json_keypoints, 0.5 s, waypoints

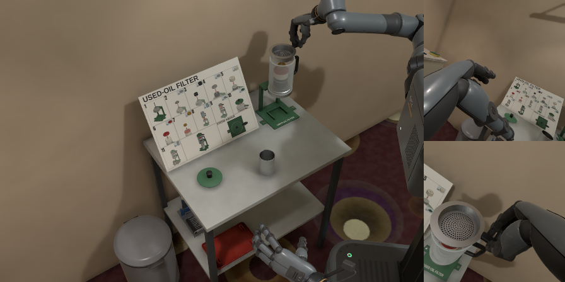R 439 -498 1058, 8 3 -100, 68 -73 3, 9, tips 17 33 123, 25 59 125, 6 59 124, -14 43 56. L 455 295 991, 23 -92 -31, -92 -10 -38, 96, tips 17 13 122, 29 -106 123, 6 -107 125, -18 -107 121. Base. Camera 478 924 1978, 15 -69 -71, -99 -16 -6
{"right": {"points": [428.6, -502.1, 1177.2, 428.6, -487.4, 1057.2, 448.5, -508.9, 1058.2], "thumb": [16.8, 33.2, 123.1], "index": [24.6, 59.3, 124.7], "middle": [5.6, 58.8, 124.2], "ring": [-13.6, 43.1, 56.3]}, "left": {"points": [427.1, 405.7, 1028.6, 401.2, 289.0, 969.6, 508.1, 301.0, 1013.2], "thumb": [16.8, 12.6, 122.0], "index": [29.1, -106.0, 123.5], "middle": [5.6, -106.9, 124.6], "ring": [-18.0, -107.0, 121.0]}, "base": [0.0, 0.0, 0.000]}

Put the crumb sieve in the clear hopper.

{"right": {"points": [427.8, -502.7, 1163.1, 430.7, -491.5, 1043.2, 444.1, -506.3, 1043.9], "thumb": [22.4, 70.3, 104.4], "index": [22.6, 38.1, 114.8], "middle": [5.6, 41.8, 115.2], "ring": [-13.5, 43.2, 56.3]}, "base": [-0.1, 0.0, 0.000]}
